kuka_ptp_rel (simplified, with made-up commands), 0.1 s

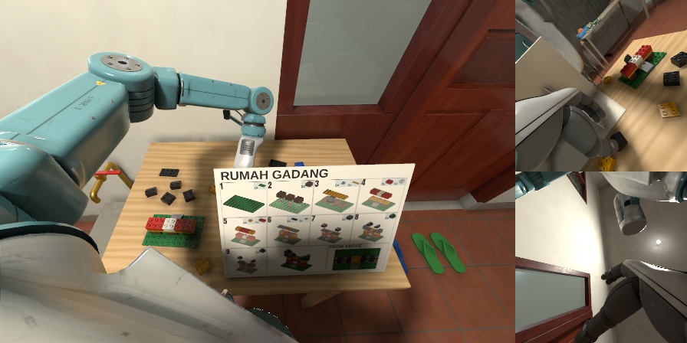R joints -11 15 23 140 -30 40 30, 374 -240 431, 90 22 38, -44 54 72, 96, tips 15 -12 123, 21 106 124, 4 106 125. L joints 92 37 -107 76 120 -90 -129, 439 243 101, 0 0 -100, 95 30 0, 46, tips 15 -16 124, 21 -77 125, 4 -77 125. Torso joints 280. Base. Head 29 52. Camera 142 39 587, 55 30 -78, 48 -88 0

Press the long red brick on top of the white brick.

R: PTP_REL {A1 -0.22, A2 -0.07, A3 -0.08, A4 0.47, A5 -0.14, A6 -0.17, A7 -0.03}
L: PTP_REL {A1 0.07, A2 0.42, A3 -0.01, A4 0.54, A5 -0.07, A6 0.15, A7 0.04}
L: GRIP(46.1)
SET_base({forward 14.3, left -7.8, turn_left -2.47})
